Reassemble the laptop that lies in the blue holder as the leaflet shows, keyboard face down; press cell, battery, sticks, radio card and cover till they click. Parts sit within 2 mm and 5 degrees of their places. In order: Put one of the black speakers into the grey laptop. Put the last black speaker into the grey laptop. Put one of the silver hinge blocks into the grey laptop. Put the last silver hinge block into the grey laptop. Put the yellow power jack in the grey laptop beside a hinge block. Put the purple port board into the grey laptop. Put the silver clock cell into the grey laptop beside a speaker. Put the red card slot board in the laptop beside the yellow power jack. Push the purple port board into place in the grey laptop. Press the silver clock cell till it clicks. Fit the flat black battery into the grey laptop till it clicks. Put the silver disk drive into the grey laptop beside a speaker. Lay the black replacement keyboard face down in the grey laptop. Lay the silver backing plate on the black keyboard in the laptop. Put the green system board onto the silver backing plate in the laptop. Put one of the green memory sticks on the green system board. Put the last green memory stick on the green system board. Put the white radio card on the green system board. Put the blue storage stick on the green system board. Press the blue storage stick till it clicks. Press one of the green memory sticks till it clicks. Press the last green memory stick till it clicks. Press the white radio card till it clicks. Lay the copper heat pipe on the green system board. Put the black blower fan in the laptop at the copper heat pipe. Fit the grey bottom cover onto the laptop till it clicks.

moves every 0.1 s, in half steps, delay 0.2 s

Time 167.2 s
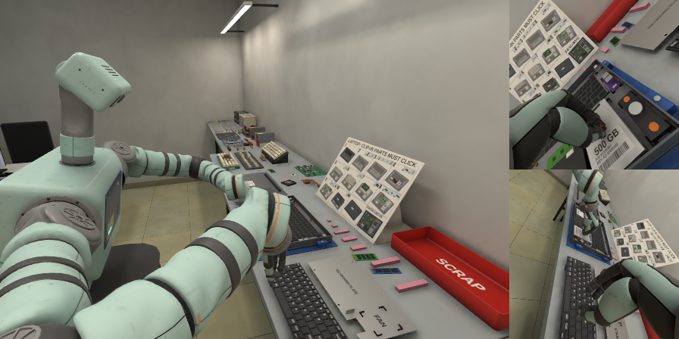C518 R506592366500600500534500594020t513523604i517556605m503555605e460548282 L508623454504600499404504471000t512465604i518456605m502456604e440581509

hold
hold
hold
L498498499502504501500
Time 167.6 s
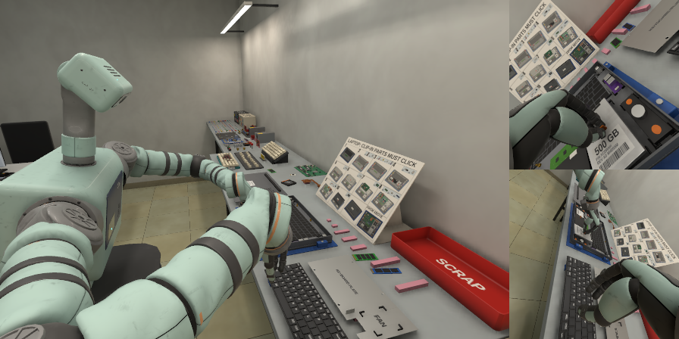C518 R506592366500600500534500594020t513523604i517556605m503555605e460548282 L508622454504600499404503471000t512465604i518456605m502456604e441580509

L500502500504508501500
L500510500502508501500
L497514501
L496508500
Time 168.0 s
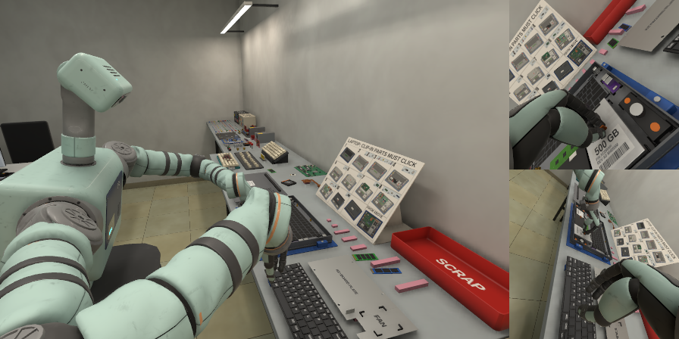C518 R507592366500600500534500594020t513523604i517556605m503555605e460548282 L509623454503600501403503475000t512465604i518456605m502456604e441580509

hold
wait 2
Lt502487495i499509496m501504498
Lt500499500i500501500m500501500
Lt500501500i500499500m500499500
